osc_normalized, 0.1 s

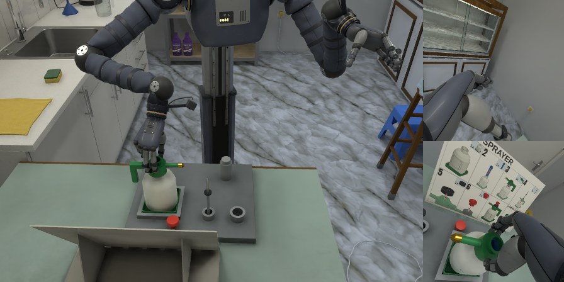R 501 -340 196, 1 0 -100, 84 -54 1, 46, tips 10 15 124, 25 76 125, 7 77 125, -10 43 56, -22 42 51. L 578 255 480, 78 -36 -52, -48 -87 -12, 96, tips 15 12 123, 21 -106 124, 4 -106 125, -13 -107 122, -28 -104 102. Base. Camera 1365 -366 899, -79 18 -59, 23 97 -2

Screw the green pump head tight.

[0.000, 0.000, 0.000, 0.000, 0.000, 0.000, 0.35, -0.053, -0.098, 0.020, 0.010, 0.048, 0.011, 0.001, 0.058, 0.019, 0.000, 0.000, 0.000, 0.000, 0.000, 0.000, 0.000, 0.000, 0.000, 0.000, 0.000, 0.000, -1.00, 0.000, 0.000, 0.000, 0.000, 0.000, 0.000, 0.000, 0.000, 0.000, 0.000, 0.000, 0.000, 0.000, 0.000, 0.000, 0.000, 0.000, 0.000]
